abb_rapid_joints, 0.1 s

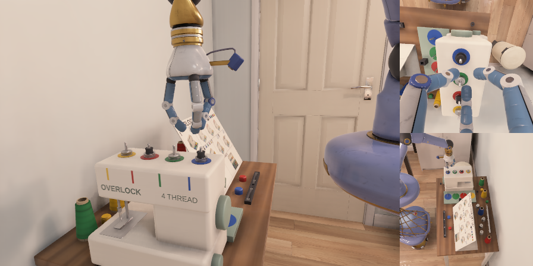R joints -45 30 -28 95 17 60 -53, 495 195 320, -2 1 -100, 45 89 0, 26, tips 0 -21 146, 19 10 146, -18 10 146. Torso joints 592. Base. Camera 318 642 414, 33 -92 -23, -94 -33 -4
MoveAbsJ [-44.5,29.9,-28.2,95.1,16.9,59.9,-52.6], vmax, fine, tool0;
g_MoveTo 25.9;
Set_thumb [0.0,-20.8,146.4];
Set_index [18.8,10.3,146.2];
Set_middle [-17.9,10.5,146.4];
Set_torso [591.7];
Set_base [0.0,0.0,0.0];

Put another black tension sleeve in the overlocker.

MoveAbsJ [-43.8,32.0,-27.6,91.1,17.8,62.2,-51.4], vmax, fine, tool0;
g_MoveTo 26.7;
Set_thumb [0.0,-21.2,146.4];
Set_index [19.1,10.4,146.2];
Set_middle [-17.8,10.2,146.1];
Set_base [-0.1,0.2,0.0];
